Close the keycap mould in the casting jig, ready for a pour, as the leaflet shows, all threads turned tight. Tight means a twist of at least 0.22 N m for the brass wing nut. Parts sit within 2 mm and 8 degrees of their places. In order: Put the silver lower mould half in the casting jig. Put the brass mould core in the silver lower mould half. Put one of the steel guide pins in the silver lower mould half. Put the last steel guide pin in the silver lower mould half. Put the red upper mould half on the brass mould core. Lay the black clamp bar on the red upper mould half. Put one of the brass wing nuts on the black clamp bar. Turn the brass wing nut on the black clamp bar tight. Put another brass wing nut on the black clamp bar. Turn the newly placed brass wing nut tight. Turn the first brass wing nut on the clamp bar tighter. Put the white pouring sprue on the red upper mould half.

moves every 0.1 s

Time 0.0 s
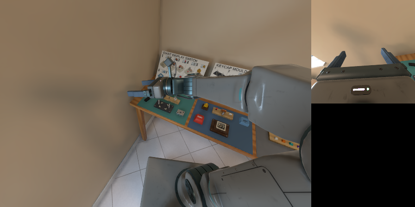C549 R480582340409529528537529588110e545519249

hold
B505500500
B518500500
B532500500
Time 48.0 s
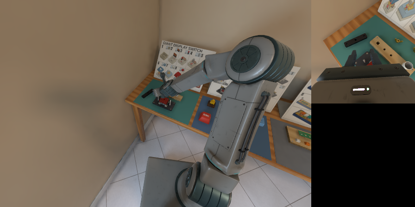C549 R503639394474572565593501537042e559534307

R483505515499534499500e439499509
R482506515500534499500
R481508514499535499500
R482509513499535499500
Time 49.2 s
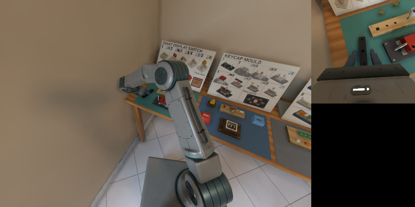C549 R485650406547573550573500431042e514559329

R501503500
R501501500500500500500
hold
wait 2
R503503504
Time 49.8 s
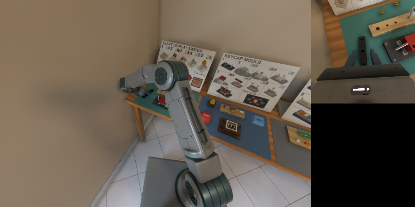C549 R486650406547573550573500431042e514559330

R506507509
R508511510500501500500
R506512507
R503509503
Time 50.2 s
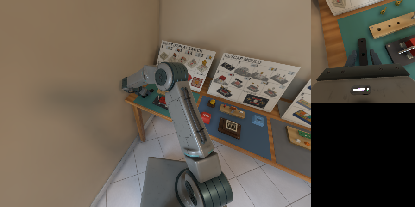C549 R488654409548573549572500431042e515562332

R501505502
hold
hold
R499499499501500499460
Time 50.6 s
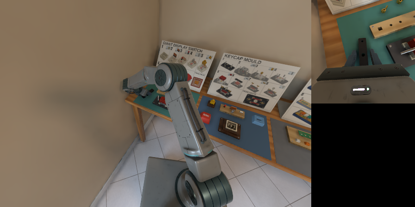C549 R488655410547573550572500431042e514563332

R500499499500500499460
R500500500500500500475
hold
R500500500
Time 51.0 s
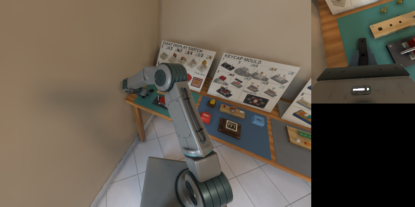C549 R488655410548572550572500431026e514563332

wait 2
R500490500
R501480499500498500500
R506470497500490500500
R511469495500480500500
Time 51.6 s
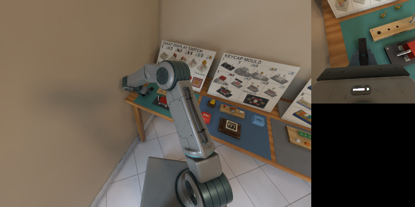C549 R489649409545572552576500435026e517558329

R516472493500472500500
R518478490500469501500
R518485489500467501500
R518487488500467500500e537471471
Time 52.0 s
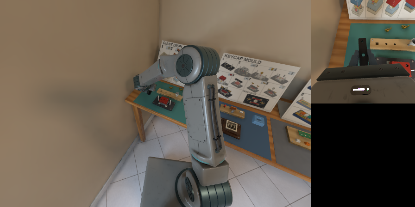C549 R496640406520572566596500471026e531542318

R518490488500467500500
R518491487500467501500
R517493486500467501500
R517494485500467500500
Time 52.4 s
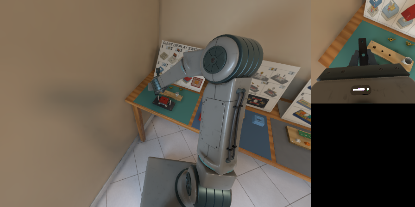C549 R503636401488572568599500517026e544533307

R518496485500467500500
R519496485500467501500
R519496485500467501500
R518497485500466501500
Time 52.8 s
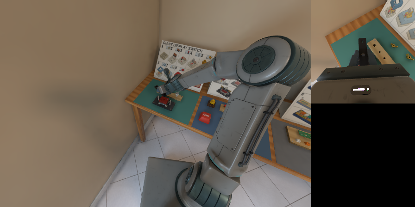C549 R510635394460573556581500559026e566535304

R517500486500467501500
R517503487500471501500
R513507490500479501500
R507510494501488501500
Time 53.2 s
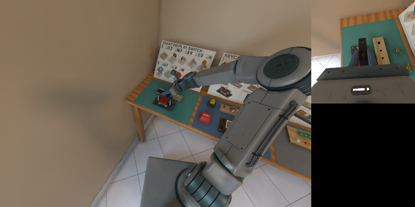C549 R516636388441573535551500586026e581541304

R503509498500495501500
R501506500
hold
hold
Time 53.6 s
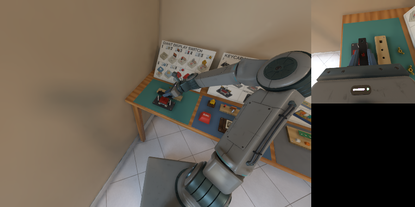C549 R517639388439572532547500588026e583543306

hold
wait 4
R499500499
R498500497500500499500
R498500495
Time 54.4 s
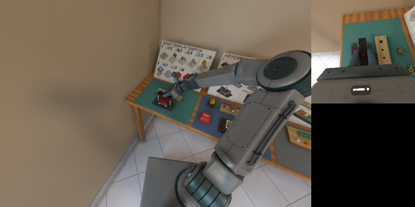C549 R517639387440573533548500588026e583543306

R498500494
R498500495
R497499495500500499500
R497500495
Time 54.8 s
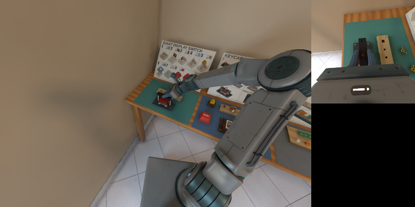C549 R516639385440573533548500588026e582542304

R497500494
R498502495
R499503498
R499505500
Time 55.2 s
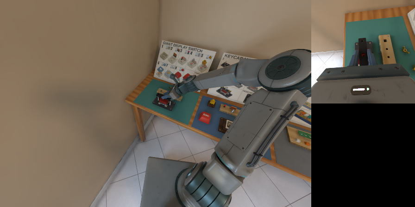C549 R515640384441573533548500588026e582541304

R500506500
R501506500
R501506500
R500506500
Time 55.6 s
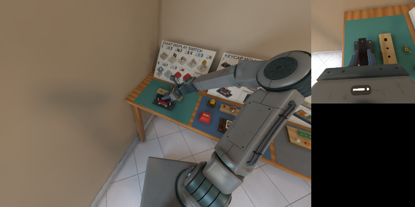C549 R515643384440573533548500588026e583543306

R500506499
R500505499
hold
R500501500
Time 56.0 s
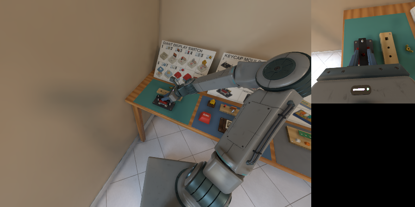C549 R515644384441574533548500588026e584544307

hold
hold
R500500500500500500510
R500500500500500500508
hold
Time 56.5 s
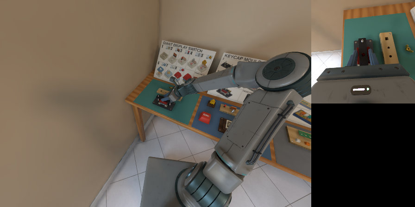C549 R515645384441574533548500588034e584544307

hold
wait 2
R500491500
R501482500
R505479505499500497500
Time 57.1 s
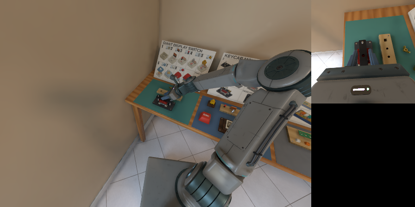C549 R515640384441574532548500588034e583542305

R511483511497499494497
R520490520494499489500
R529497526492499486500
R534502530491500483500
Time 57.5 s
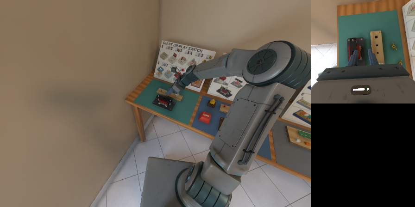C549 R525636392452584525546500589031e571537306

R535506532491500482500
R535508532491500482500
R535511532491499482500
R536513531491499482500
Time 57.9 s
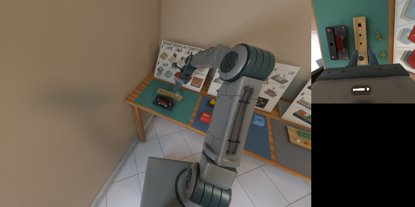C549 R539640405475596513546500589031e561543317

R535514531492499482500
R534517530492500483500
R531519528493500485500e491537534
R522520520495500489500
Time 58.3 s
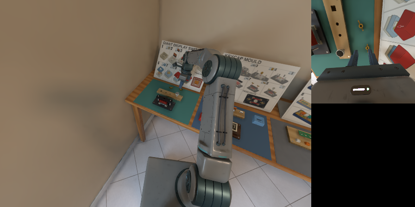C549 R552646416496600502546500589031e556556331

R513518511497499494500
R505512504499499497500
R501507501
hold
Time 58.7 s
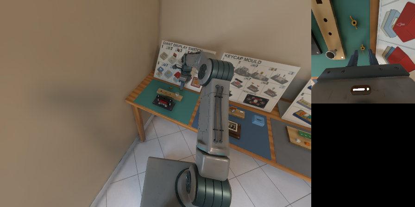C549 R554651418500600500545500589031e555562336

hold
hold
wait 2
R499506501
R497513501
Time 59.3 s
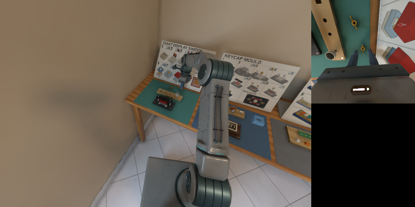C549 R553652418500600500545500589031e555562336

R497518501
R498517501500501500500
R499512500
R499506500
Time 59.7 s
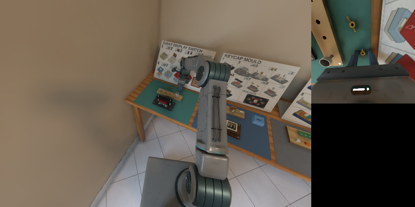C549 R553658419500600501546499589031e554565338

hold
hold
R499503500499500501470
hold
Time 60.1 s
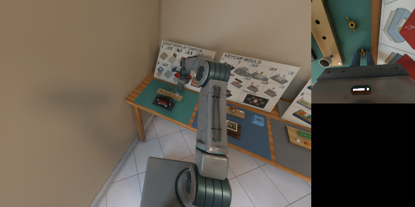C549 R553658419500600501546500589013e554565338

hold
hold
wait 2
R499495498
R498485496
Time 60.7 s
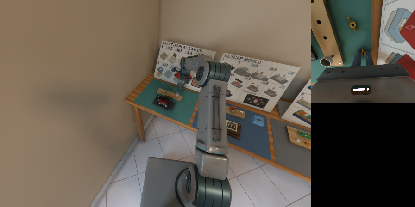C549 R553657418500600500546500589013e555565337

R493471488
R488463477
R482464466
R478470459500500499500e493459466
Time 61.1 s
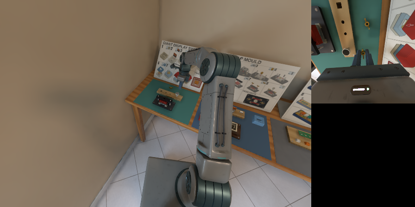C549 R547643408500600500546500589013e552553329

R475478455
R474483453
R474489451
R474493451
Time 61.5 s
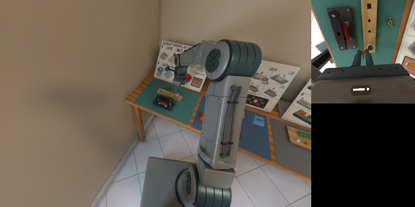C549 R537637389500600501546499589013e548538314

R476497455
R478501461
R486506474
R493508486
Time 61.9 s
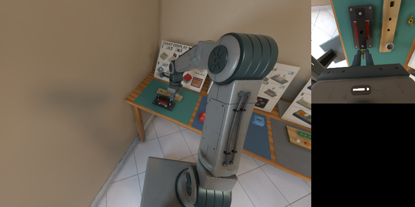C549 R529638376500600501546499589013e544531304

R498508496
R500505499
R500502500
hold
hold
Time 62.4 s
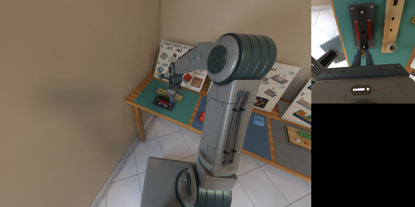C549 R529640375500600500546500589013e544531304

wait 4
R497502505
R495504508
R495505507
R498505502
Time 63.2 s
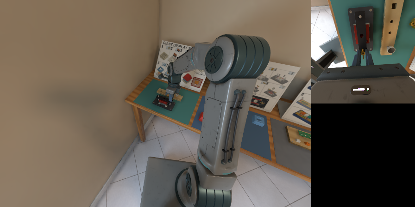C549 R527641377500600500546500589013e544533307

R500504500
R500504500501501499500
R500504500501507499500
R500505500500515500500
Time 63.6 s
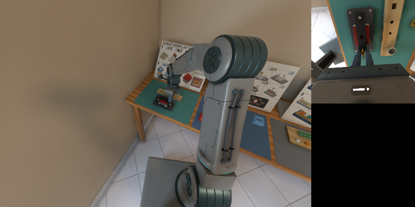C549 R527643378501600501549499587013e543533307

R501503500500519500500
R501503500500520500500
R501503500500520500500e499501501
R501503499500521500500
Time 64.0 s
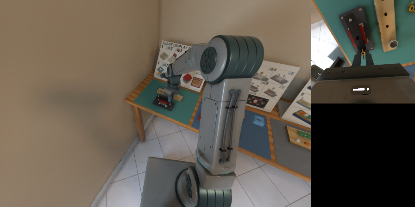C549 R527643378500600501570499571013e542533307

R501503499500521500500
R501502500499519499500
R501500500499512500500
R501498500500506500500
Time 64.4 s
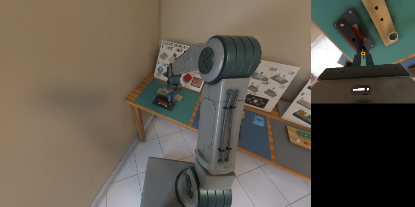C549 R527643377500600500585499553013e540533307

hold
hold
hold
R500499500500500500522
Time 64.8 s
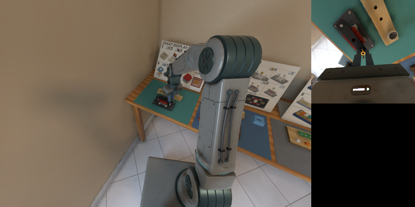C549 R527643377500600501586500551013e540533307

hold
R502500502
R503500504
R500501512500498500500
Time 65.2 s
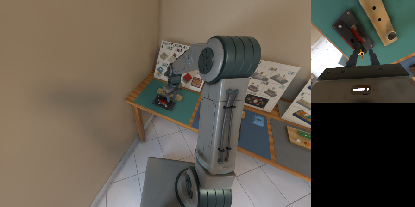C549 R528643379500600501586500551035e540533307

R498500519500497500500
R504500521500496500500
R515500516500496500500
R521500504500497500500
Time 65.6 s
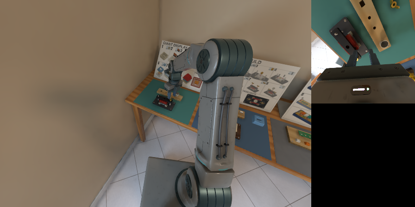C549 R530643386500600500583500556035e541536312

R522500492500497500500
R517500482500496500500
R511500477500496499500
R498500478500496499500
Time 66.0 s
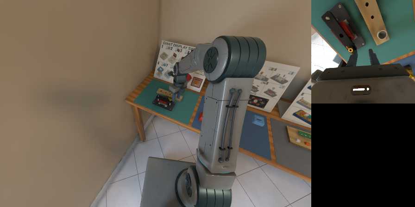C549 R536643379501600500580499560035e544534308

R485500483500497500500
R478500495500497500500
R477500507500496500500
R481500519500496500500
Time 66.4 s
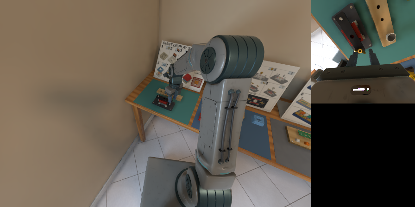C549 R528643378501600501577499564035e541533307

R486500523500496501500
R499500523500497501500e505511516
R513500518500497500500
R521500508500497500500
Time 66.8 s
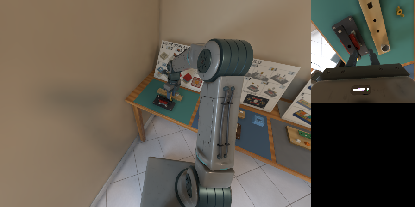C549 R529643386501600500574499567035e542537313

R523500496501496500500
R520500484501496500500
R515500479500497500500
R502500477499497500500
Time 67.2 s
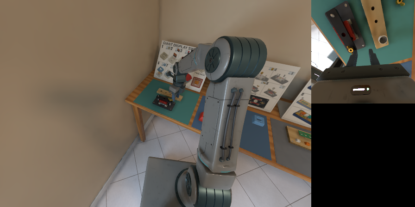C549 R536643380500600501571499571035e545534309

R488500482500496500500
R479500492500496499500
R477500503499496500500
R478500515499496500500
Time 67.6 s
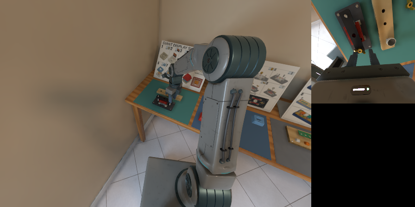C549 R529643378501600500567499574035e543533308

R482500521500496501500
R494500523501496500500
R509500520500497500500
R520500510500497500500
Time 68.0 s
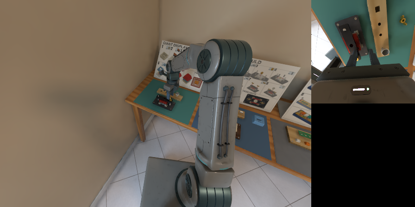C549 R528643386501600500563499578035e542537313

R523500499500497500500
R522500487501497500500
R517500481500496500500
R506500478500496500500e507490486
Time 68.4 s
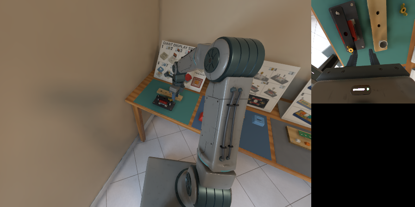C549 R535643381501600500559499581035e545535310

R491500480500496500500e501492488
R481500489500497500500
R476500500500496500500
R476500512500496500500
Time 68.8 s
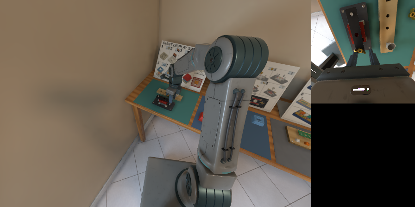C549 R528643379501600501555499584035e544533308

R480500518500496500500
R491500522500497500500
R506500522500497501500
R518500513500497501500
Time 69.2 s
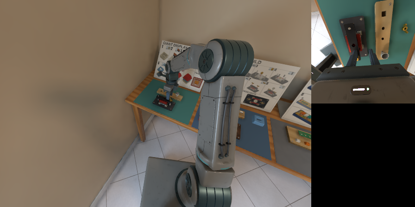C549 R526643386500600500551499586035e543537314

R524500503500496500500
R524500491500496500500
R520500484500497500500
R509500479500497500500
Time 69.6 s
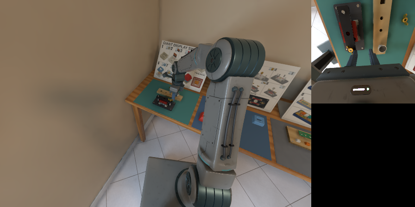C549 R535643383500600500547500588035e547536311

R494500479500496500500
R482500486500496499500
R478500495500496499500
R483500501
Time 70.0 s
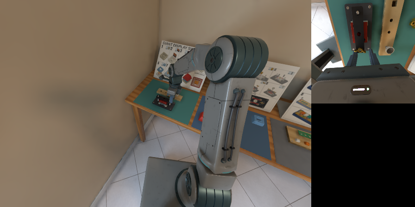C549 R529643378501600501542499591035e545534308

R491500502
hold
hold
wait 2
R499489500
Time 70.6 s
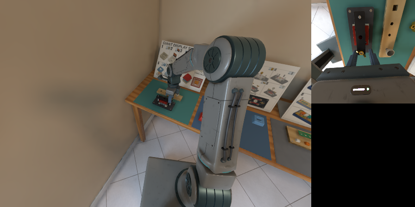C549 R527643379501600501542499591035e544534309

R500479500
R500473502
R501476506500499501495
R503485521499495501500e507506509
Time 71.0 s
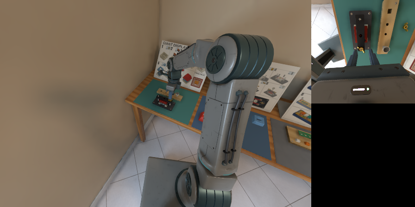C549 R527634380501600501541499591030e544532305

R506494535499492500500e509516525
R509505549499489500500
R508511555500488500500
R509516557500488501500
